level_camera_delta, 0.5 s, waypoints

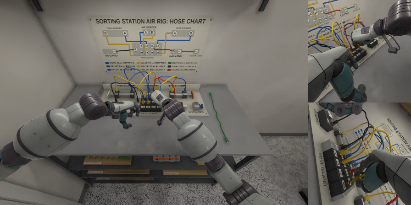R 37 567 595, 16 74 66, -66 -42 63, 0, tips 20 48 152, 35 72 156, 8 59 151. L -113 550 409, 27 96 -7, -42 5 -90, 35, tips 23 -20 140, 23 -96 141, 9 -54 93. Base. Head 0 45. Camera 666, 0 71 71, 100 0 0

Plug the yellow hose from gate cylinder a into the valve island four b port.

R499506499t504520493i496484494m500496498 L500500500500500500501t499501500i500499500m500500500 B500500500
